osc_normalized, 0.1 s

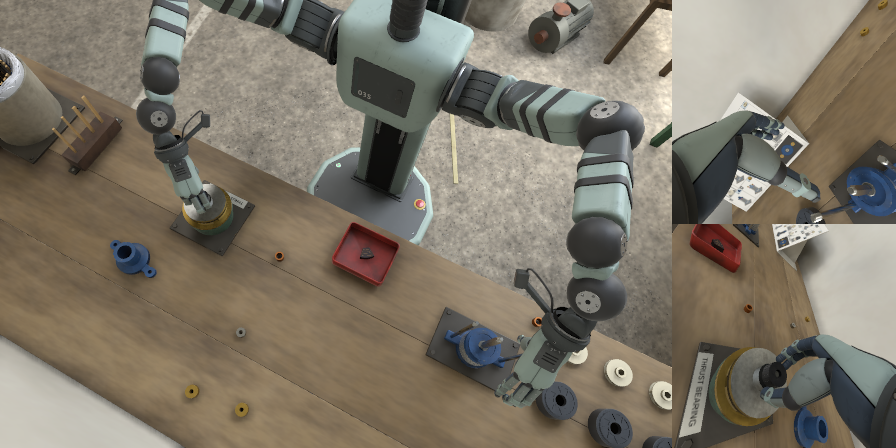R 520 -242 117, 0 0 -100, 64 77 0, 37, tips 13 14 104, 20 64 105, 6 64 105, -8 34 53. L 566 448 244, -1 1 -100, -100 0 1, 81, tips 13 10 103, 18 -89 104, 3 -89 105, -11 -90 102. Base. Camera 765 198 994, -35 -16 -92, -47 88 3

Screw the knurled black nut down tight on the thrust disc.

[0.004, 0.004, 0.004, 0.002, 0.007, 0.325, 0.07, 0.000, 0.000, 0.000, 0.000, 0.000, 0.000, 0.000, 0.000, 0.000, 0.000, 0.000, 0.000, 0.000, 0.000, 0.000, 0.000, 0.000, 0.000, -1.00, 0.000, 0.000, 0.000, 0.000, 0.000, 0.000, 0.000, 0.000, 0.000, 0.000, 0.000, 0.000, 0.000, 0.000, 0.000]
